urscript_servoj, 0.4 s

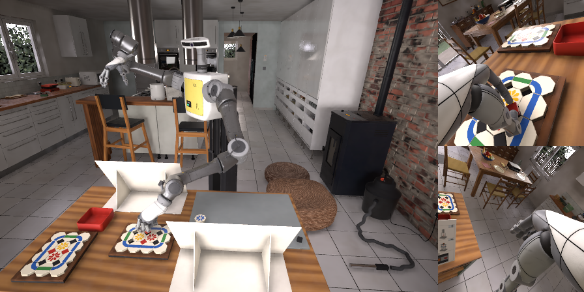R joints 94 59 -48 107 -102 102 -114, 550 -119 1444, 0 0 -100, 100 0 0, 104, tips 9 -10 133, 25 112 135, 7 113 135, -11 113 131. L joints 17 51 -33 84 38 -37 43, 651 456 894, 7 -20 -98, -99 -17 -3, 6, tips 17 -36 123, 18 -67 124, 7 -49 68, -11 -47 60. Torso joints 916. Base. Camera 893 1291 1609, -56 -74 -37, -80 60 1
servoj([1.6489, 1.0286, -0.8418, 1.8762, -1.7716, 1.7783, -1.9980]) # right
rq_move(0) # right
set_thumb([0.009, -0.010, 0.133]) # right
set_index([0.025, 0.112, 0.135]) # right
set_middle([0.007, 0.113, 0.135]) # right
set_ring([-0.011, 0.113, 0.131]) # right
servoj([0.2880, 0.8977, -0.5825, 1.4647, 0.6639, -0.6394, 0.7517]) # left
rq_move(241) # left
set_thumb([0.017, -0.036, 0.123]) # left
set_index([0.018, -0.067, 0.124]) # left
set_middle([0.007, -0.049, 0.068]) # left
set_ring([-0.011, -0.047, 0.060]) # left
set_torso([0.916])
set_base([0.000, 0.000, 0.0000])

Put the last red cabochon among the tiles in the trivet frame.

servoj([0.2908, 0.8783, -0.5893, 1.4360, 0.6485, -0.6297, 0.7462]) # left
rq_move(255) # left
set_thumb([0.018, -0.047, 0.119]) # left
set_index([0.020, -0.056, 0.120]) # left
set_middle([0.007, -0.048, 0.068]) # left
set_base([0.000, 0.000, 0.0002])
